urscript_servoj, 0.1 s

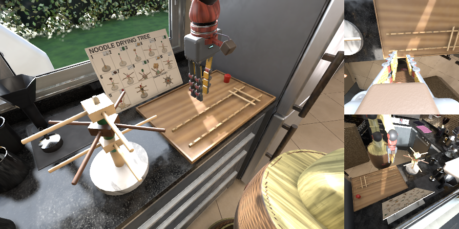R joints -12 -12 29 110 -7 54 12, 441 59 222, 0 -10 -100, 6 -99 10, 28. Torso joints 262. Camera 115 404 536, 61 -43 -67, -58 -81 -1
servoj([-0.2037, -0.2081, 0.5049, 1.9140, -0.1155, 0.9483, 0.2135])
rq_move(201)
set_torso([0.262])

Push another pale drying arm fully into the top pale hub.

servoj([-0.0746, -0.1908, 0.5354, 1.9272, -0.1821, 0.8765, 0.1320])
